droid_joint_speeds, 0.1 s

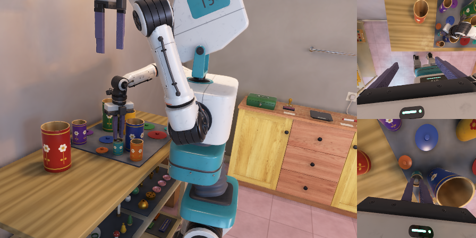R joints 101 41 -108 104 -85 78 -79, 455 -179 104, 1 0 -100, -64 -77 -1, 19. L joints 161 9 -125 59 -23 115 -137, 360 97 554, 0 0 -100, 0 -100 0, 128. Torso joints 385. Base. Camera -73 972 676, 19 -92 -35, -97 -24 9

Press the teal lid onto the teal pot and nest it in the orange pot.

[0.38, 0.07, 0.17, 0.01, 0.36, 0.33, -0.08, 0.85, 0.01, 0.01, 0.00, 0.04, 0.00, -0.03, 0.01, 0.00, 0.008, 0.000, 0.000, 0.00]
